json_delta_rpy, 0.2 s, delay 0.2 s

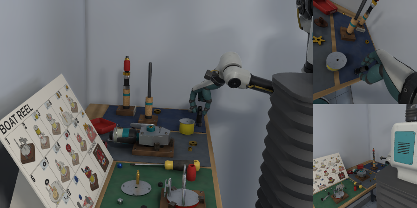R 322 -348 863, 0 0 -100, 70 -72 0, 25, tips 15 27 124, 24 66 125, 6 66 125, -10 41 66, -21 39 59. Base. Camera 556 1045 1334, -5 -95 -31, -100 3 4

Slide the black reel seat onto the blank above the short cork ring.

{"arm": {"grip": 0.14, "thumb": {"thumb_x": 0.1, "thumb_y": 1.5, "thumb_z": 0.1}, "index": {"index_x": 0.0, "index_y": -3.0, "index_z": 0.1}, "middle": {"middle_x": 0.0, "middle_y": -3.0, "middle_z": 0.1}}}
